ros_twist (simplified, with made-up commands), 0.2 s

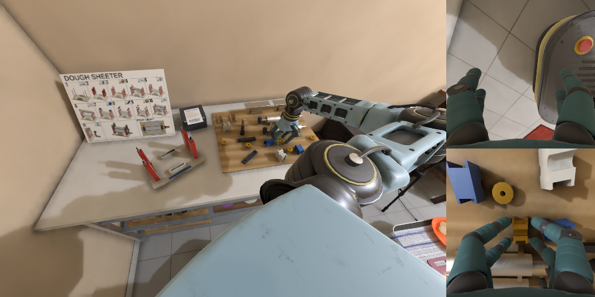R 253 -578 830, 0 0 -100, 55 84 0, 29, tips 19 -22 131, 19 23 131, -19 23 131, -19 -23 131. L 92 290 374, 0 0 -100, 0 -100 0, 112, tips 19 66 131, 19 -66 131, -19 -66 131, -19 66 131. Base. Head -44 52. Camera 105 -54 1356, 44 -43 -78, -70 -72 0

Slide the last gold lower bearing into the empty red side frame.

right_twist: {linear: {x: -0.003, y: 0.000, z: -0.002}, angular: {x: 0.00, y: 0.00, z: 0.00}}
right_gripper: {position: 0.021}
right_thumb: {thumb_x: 0.000, thumb_y: 0.012, thumb_z: 0.004}
right_index: {index_x: 0.000, index_y: 0.005, index_z: 0.005}
right_middle: {middle_x: 0.000, middle_y: 0.000, middle_z: 0.004}
right_ring: {ring_x: 0.000, ring_y: -0.005, ring_z: 0.005}
left_twist: {linear: {x: 0.000, y: 0.000, z: 0.000}, angular: {x: 0.00, y: 0.00, z: 0.00}}
left_gripper: {position: 0.112}
left_thumb: {thumb_x: 0.000, thumb_y: 0.000, thumb_z: 0.000}
left_index: {index_x: 0.000, index_y: 0.000, index_z: 0.000}
left_middle: {middle_x: 0.000, middle_y: 0.000, middle_z: 0.000}
left_ring: {ring_x: 0.000, ring_y: 0.000, ring_z: 0.000}
cmd_vel: {linear: {x: 0.000, y: 0.000}, angular: {z: 0.00}}
head: {pan: 0.00, tilt: 0.00}
